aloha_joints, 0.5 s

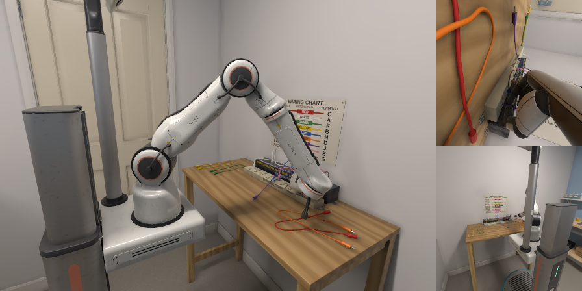R joints 29 39 108 -67 -71 -15, 722 -108 49, 87 2 -49, -1 100 1, 0, tips 24 52 154, 26 80 156, 9 62 97, -14 58 86, -30 56 79. Torso joints 556. Base. Camera -81 -642 472, 48 84 -24, 87 -49 1
[0.499, 0.680, 1.878, -1.170, -1.243, -0.262, 0.00, 0.024, 0.052, 0.154, 0.026, 0.080, 0.156, 0.009, 0.062, 0.097, -0.014, 0.058, 0.086, -0.030, 0.056, 0.079, 0.556, 0.000, 0.000, 0.000]

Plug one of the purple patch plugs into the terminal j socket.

[0.497, 0.681, 1.878, -1.167, -1.244, -0.263, 0.03, 0.025, 0.049, 0.154, 0.025, 0.086, 0.157, 0.008, 0.061, 0.104, -0.014, 0.058, 0.094, -0.030, 0.055, 0.084, 0.556, 0.000, 0.000, 0.000]
